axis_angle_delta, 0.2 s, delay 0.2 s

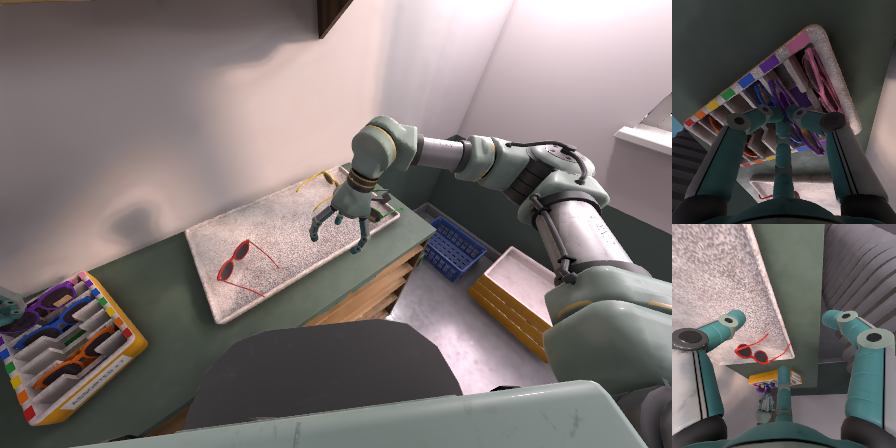R 442 -41 167, -10 33 -94, -96 20 17, 96, tips 0 -56 147, 48 28 147, -48 28 147. L 340 675 107, -11 -7 -99, 69 71 -12, 2, tips 0 11 147, 7 -4 145, -6 -5 145. Base. Camera 103 -5 600, 65 -7 -76, -10 -99 0

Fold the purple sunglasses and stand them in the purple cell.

right position: 0.0 0.0 0.0; gripper: 9.6; thumb: 0.0 0.0 0.0; index: 0.0 0.0 0.0; middle: 0.0 0.0 0.0
left position: 0.0 0.0 -3.6; rotation: 0.83 -0.21 -0.52 0.3; gripper: 0.0; thumb: 0.0 -0.2 -0.1; index: 0.0 0.1 0.0; middle: 0.0 0.2 0.0
base: 0.0 0.0 0.0
